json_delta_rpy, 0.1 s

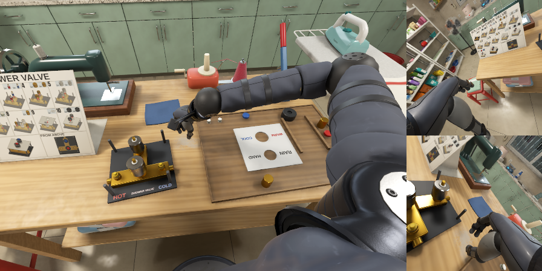R 526 -201 88, -1 -1 -100, 98 19 -1, 26, tips 15 27 125, 24 67 126, 6 67 125, -10 40 66, -21 39 59. L 291 466 314, 0 0 -100, -98 -18 0, 96, tips 15 12 123, 21 -106 124, 4 -106 125, -13 -107 122, -28 -104 102. Base. Head -30 50. Camera 117 -38 592, 56 -32 -77, -50 -87 0

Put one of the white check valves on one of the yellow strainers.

{"right": {"position": {"x": 10.0, "y": -20.2, "z": -5.6}, "rotation": {"roll": -0.1, "pitch": 0.0, "yaw": 3.1}}}
